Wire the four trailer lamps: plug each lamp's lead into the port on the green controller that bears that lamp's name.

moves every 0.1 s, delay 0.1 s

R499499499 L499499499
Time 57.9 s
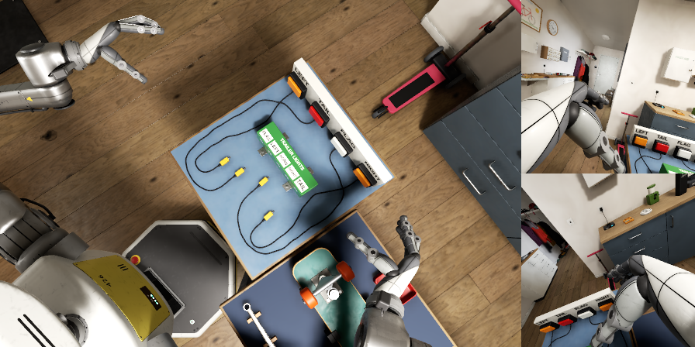C581 R564679247473554580596517521104t509490633i525612635m507613635r489613631e548703133 L434685350584552483460537416104t509510633i525388635m506387635r489387631e300685308

R499497499 L499497499
R500493499e500494501 L499492499e501493501
R500487499e500488501 L499486499e501487501
R499480499e500482501 L499480498e501481501
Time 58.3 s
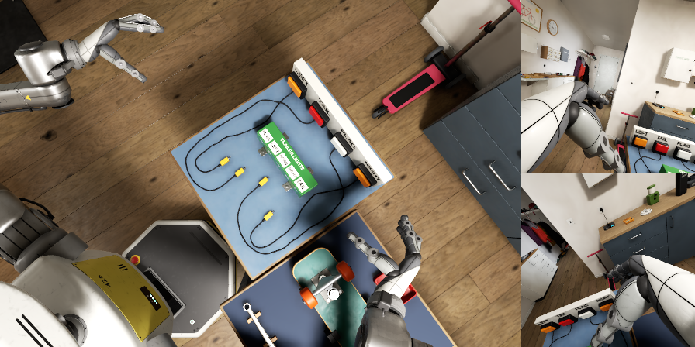C581 R564676247473554580596517521104t509490633i525612635m507613635r489613631e548700134 L434682350584552483460537416104t509510633i525388635m506387635r489387631e300682308

R499475499e501477501 L499476498e501476501
R499472499e501475502 L499472499e501473501
R499474499e501476502 L499473500e501474501
R499476499e501478502 L499476499e501476501
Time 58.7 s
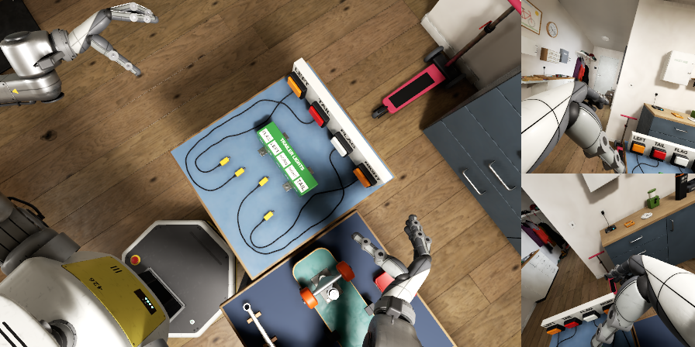C581 R564665247473554580596517521104t509490633i525612635m507613635r489613631e549689134 L434671350584552483460537416104t509510633i525388635m506387635r489387631e300672308

R500480499e500481501 L499480499e501480501
R500478499e500480501 L499478499e501479501
R499477499e500479501 L499477499e501477501
R499476498e500478501 L499476498e501476501
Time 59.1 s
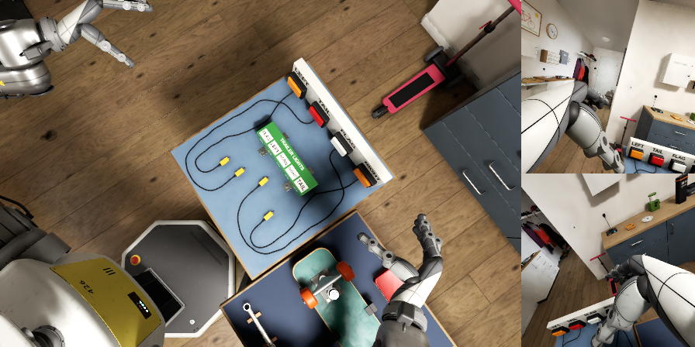C581 R564656247473554580596517521104t509490633i525612635m507613635r489613631e549680134 L434662350584552483460537416104t509510633i525388635m506387635r489387631e300663308

R499477498e500478501 L499476499e501476501
R499477499e500478501 L499476499e501477501
R499477499e500478501 L499477499e501477501
R499476499e500477501 L499477499e501477501
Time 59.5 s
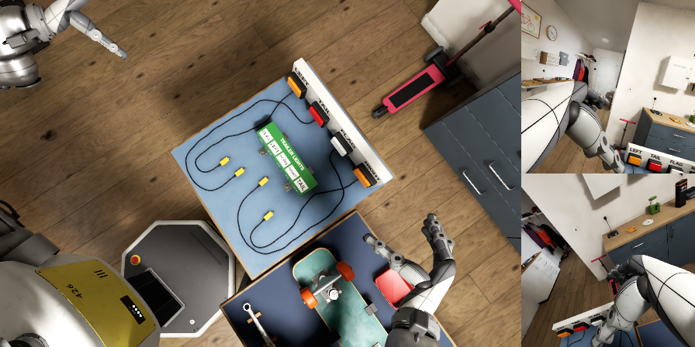C581 R564646247473554580596517521104t509490633i525612635m507613635r489613631e548670134 L434652350584552483460537416104t509510633i525388635m506387635r489387631e300653308

R499478499e500478500 L499478499e501478501
R499483499e499482500 L499483499e501482501
R500490499e499489499 L499489499
R500495499e500496501
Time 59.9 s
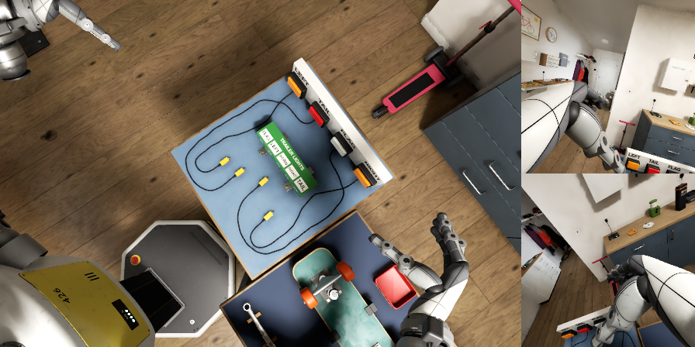C581 R564639247473554580596517521104t509490633i525612635m507613635r489613631e548663133 L434645350584552483460537416104t509510633i525388635m506387635r489387631e300645308

hold
hold
hold
hold
hold
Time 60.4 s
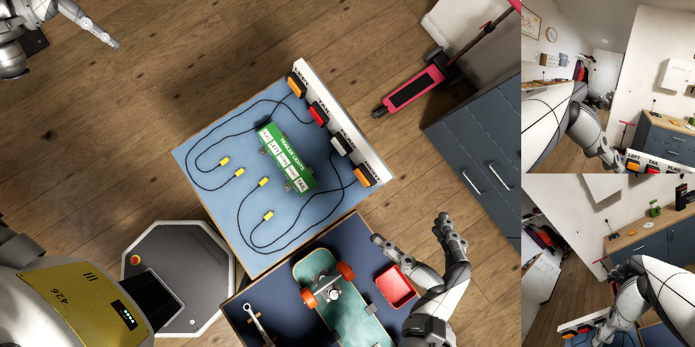C581 R564639247473554580596517521104t509490633i525612635m507613635r489613631e548663133 L434645351584552483460537416104t509510633i525388635m506387635r489387631e300645308

Li498500500m499510500r500504501
Li495500500m499537491r499525499
Li493500500m499558467r499561478
Li494500500m501549451r500562450
Lm501525461r502536445
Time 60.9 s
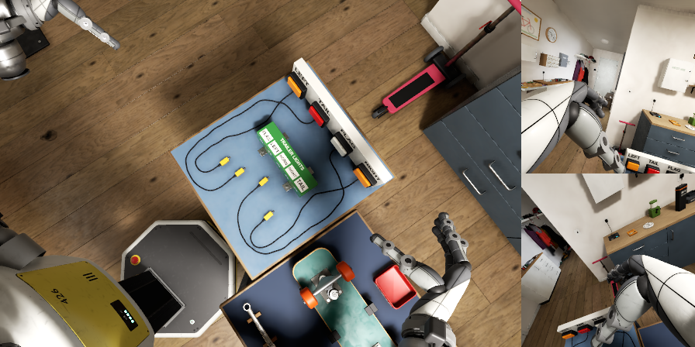C581 R564639247473554580596517521104t509490633i525612635m507613635r489613631e548663133 L434645351584552483460537416081t509510633i519388635m506439613r487436620e300645308

Lm501506483r502509465
Lm500502492
Lr500500496
Lm500500496
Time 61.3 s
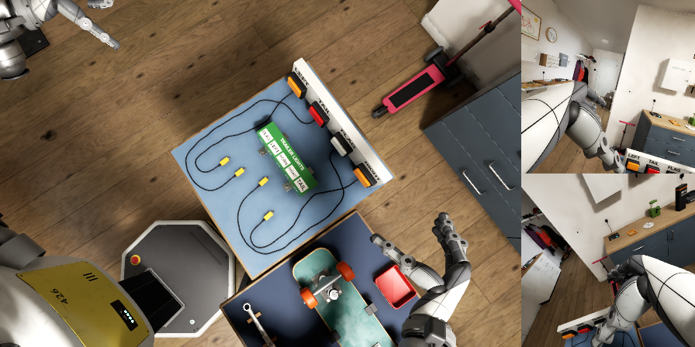C581 R564639247473554580596517521104t509490633i525612635m507613635r489613631e548663133 L434645351584552483460537416074t509510633i517388634m506453583r490457573e300645308

hold
Lt500497501i499505501
L499498497505501499500t501494501i500509501
L500498495510503497500t502491501i500511501
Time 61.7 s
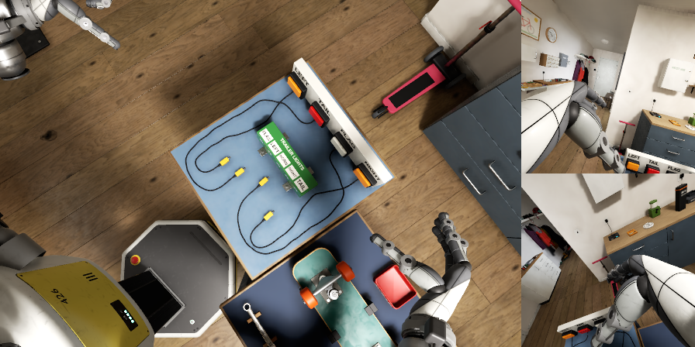C581 R564639247473554580596517521104t509490633i525612635m507613635r489613631e548663133 L435644350584552484460539417068t509507634i516393635m506453580r489456572e300646308

L502498492514504496500t502490500i500511500
L503498489517505496500t502491500i500510500
L504500486518507497500t502491500i500510500
L505501483517508498500t502491500i500510500
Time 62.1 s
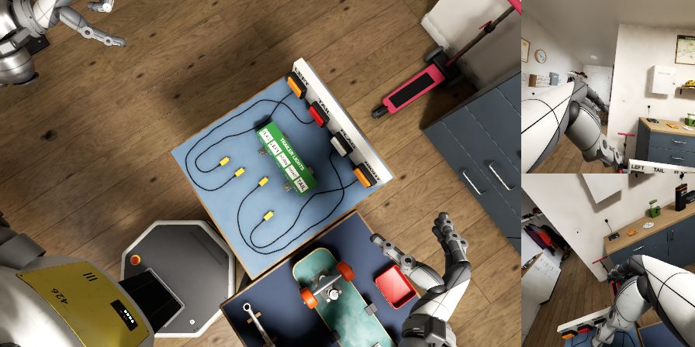C581 R564639247473554580596517521104t509490633i525612635m507613635r489613631e548663133 L436644346585551490457559432049t511495634i516407635m506453580r489456572e301657309

L506502480517508498500t502490500i500511500
L507503478517508498500t502490500i500511500
L508505477517509499500t502491500i500511500
L509507475517509500500t502492500i500510500
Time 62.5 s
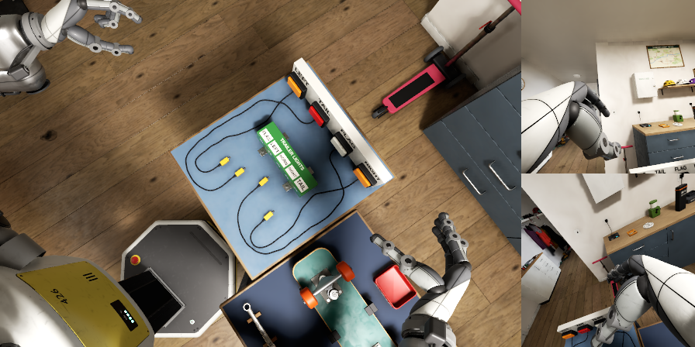C581 R564639247473554580596517521104t509490633i525612635m507613635r489613631e548662133 L440646338585552493451575454030t513483634i517421635m506453580r489456572e303664310

L510508474517509501500t501493500i500505500
L510509473516509502500t501492500i499504500
L510513472516510502500t500499499i500505499
L510518472516510503500t501482495i503522493m500500498r500500498
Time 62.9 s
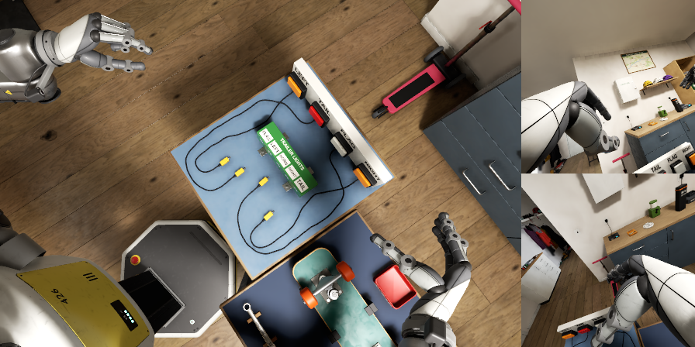C581 R564639247473554580596517521104t509490633i525612635m507613635r489613631e548662133 L444651327583555495445582481018t514474634i516428635m506453580r489456571e305666312

L510524472516510504500t500499500i500501500m500501500r501500500
L509529472516510504500t500500501i499494502m500500501r500500501
L509533472516509504500t499505502i498488503m500500501r500500501
L510536473516509505500
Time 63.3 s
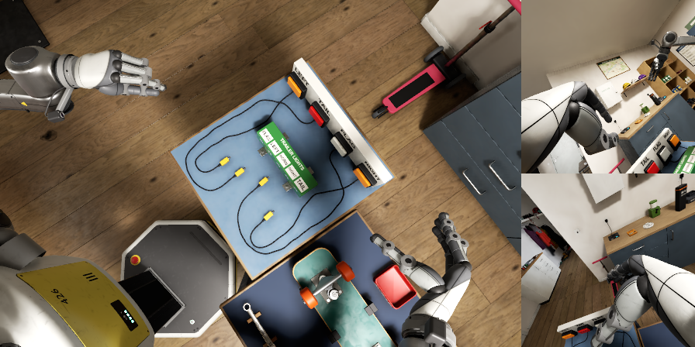C581 R564639247473554580596517521104t509490633i525612635m507613635r489613631e548662133 L449663315580560498440580509014t515471634i517429635m507453581r489456572e308667314

L510540474516509506500
L509543475517509506500
L508544475516508506500
L508545477516508506500
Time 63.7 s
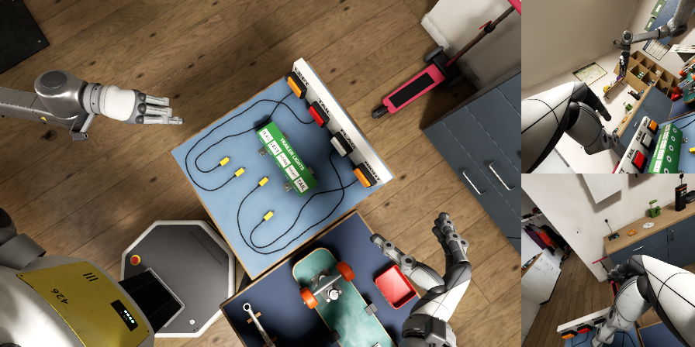C581 R564639247473554580596517521104t509490633i525612635m507613635r489613631e548662133 L453682305575566505437570535015t515471634i516428635m507453581r489456572e314670318

L508547479517508507500
L508547480517507507500
L508546482517506507500
L507545483517506507500
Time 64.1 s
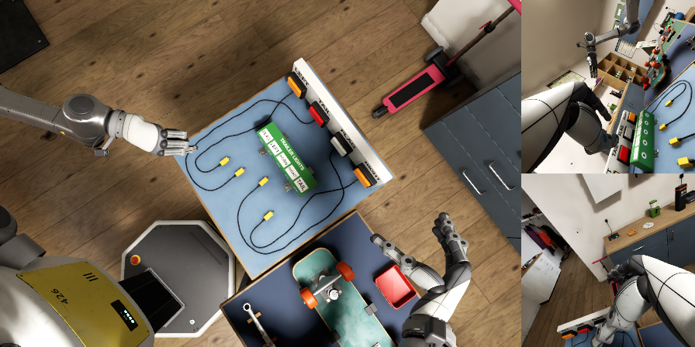C581 R564639247473554580596517521104t509490633i525612635m507613635r489613631e548662133 L457702297570569515436552557015t515471634i516428635m507453581r489456572e322673323

L506543485517505507500
L506541487517505506500
L506537490517505506500e530501515
L506534491518504505500e532502514
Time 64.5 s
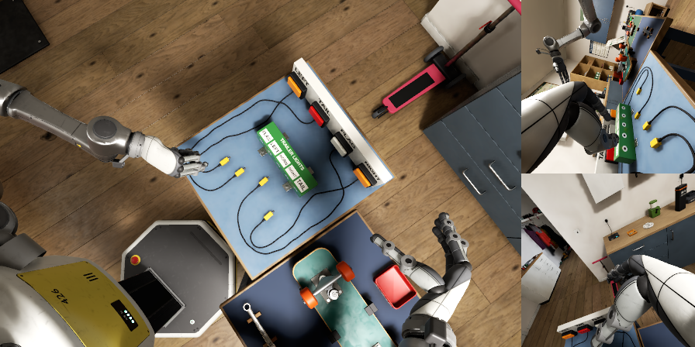C581 R564639247473554580596517521104t509490633i525612635m507613635r489613631e548662133 L460720292566569528438530572015t515471634i516428635m507453581r489456572e333675329

L506530494518503505500
L506526495518502504500
L504519497516502504500
L503513499513501503500
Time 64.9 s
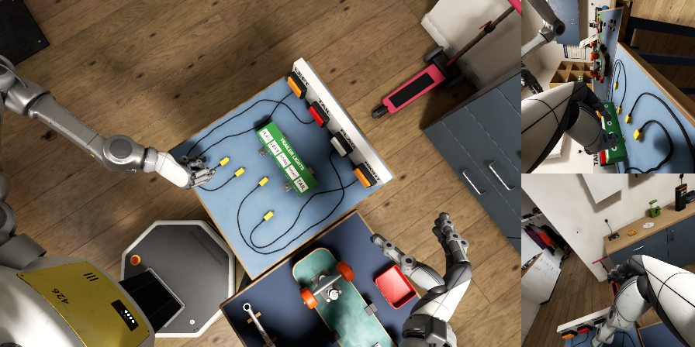C581 R564639247473554580596517521104t509490633i525612635m507613635r489613631e548662133 L463731290564563544439507579015t515471634i516428635m507453581r489456572e345678332

L501507500508501502500
hold
L499499499501500500500
hold
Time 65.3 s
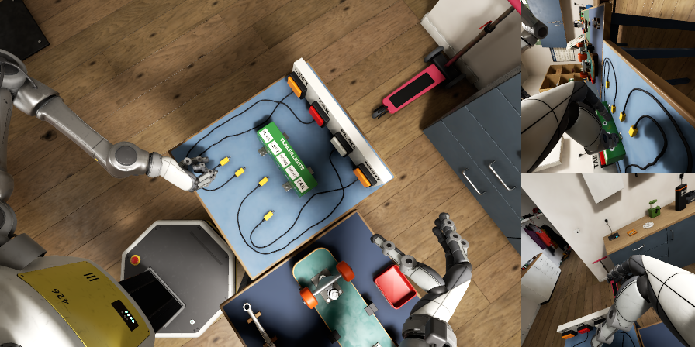C581 R564639247473554580596517521104t509490633i525612635m507613635r489613631e548662133 L463733291563561548440500580015t515471634i516428635m507453581r489456572e348678333

L499499500
hold
L504504503
L510510507
L515517510
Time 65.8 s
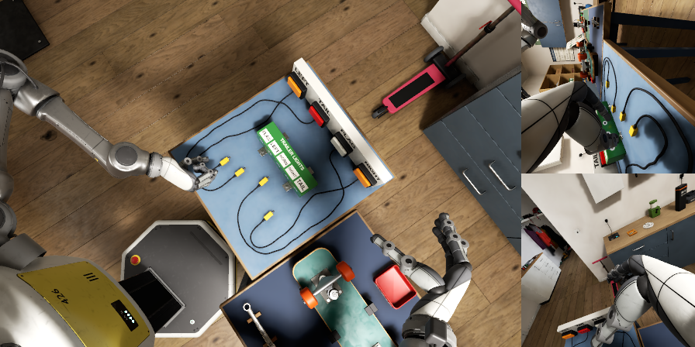C581 R564639247473554580596517521104t509490633i525612635m507613635r489613631e548662133 L465734292563561548439499580015t515471634i516428635m507453581r489456572e349680333

L517522511
L514522509
L508520505499499500500t500499500
R498499499 L503515502t501496500i500503500
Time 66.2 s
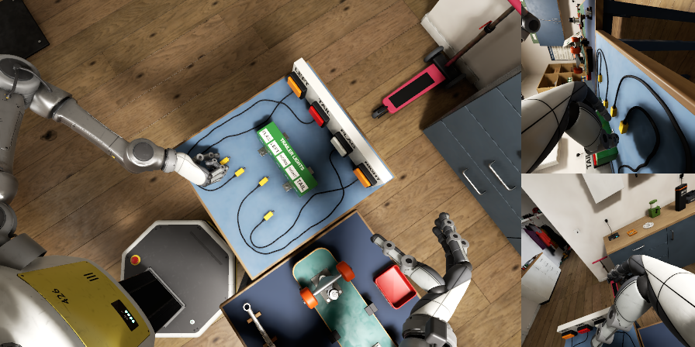C581 R564639247473554580596517521104t509490633i525612635m507613635r489613631e548662133 L472743296563561548439500580015t515471634i516428635m507453581r489456572e353687331

L500509501t501492499i501507499m500500499r500500499
L499505500t500501500i500499500r500500499
Lt500501500i499500500r500501500
Lt501488496i502513496m500500499r500500499
